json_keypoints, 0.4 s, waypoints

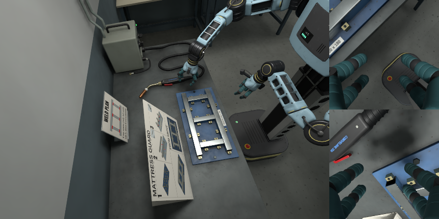R 620 -165 898, 23 3 -97, -82 54 -18, 57, tips 19 -37 131, 19 37 131, -19 37 131, -19 -37 131. L 344 0 912, 25 -24 -94, -70 -72 0, 47, tips 18 32 131, 19 -32 131, -19 -32 131, -19 32 131. Base. Camera 784 523 1668, 0 -54 -84, -99 14 -9
{"right": {"points": [591.6, -167.9, 1014.1, 651.5, -185.5, 904.6, 588.0, -144.0, 890.4], "thumb": [18.6, -36.8, 130.7], "index": [18.6, 36.7, 130.7], "middle": [-18.6, 36.7, 130.6], "ring": [-18.6, -36.8, 130.6]}, "left": {"points": [314.8, 28.2, 1025.2, 320.9, -24.5, 912.4, 367.9, 23.7, 912.5], "thumb": [18.5, 31.7, 130.5], "index": [18.6, -31.8, 130.8], "middle": [-18.6, -31.9, 130.9], "ring": [-18.6, 31.7, 130.7]}, "base": [0.0, 0.0, 0.000]}

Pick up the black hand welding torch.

{"right": {"points": [612.2, -237.4, 1005.0, 653.5, -273.5, 891.4, 638.9, -197.4, 888.4], "thumb": [18.6, -36.9, 130.7], "index": [18.6, 36.8, 130.7], "middle": [-18.6, 36.9, 130.7], "ring": [-18.6, -37.0, 130.7]}, "left": {"points": [314.8, 28.0, 1025.1, 320.6, -24.9, 912.3, 368.2, 23.9, 912.4], "index": [18.6, -32.2, 130.9], "middle": [-18.6, -32.5, 131.0], "ring": [-18.6, 32.9, 130.8]}, "base": [-0.2, 0.1, 0.000]}
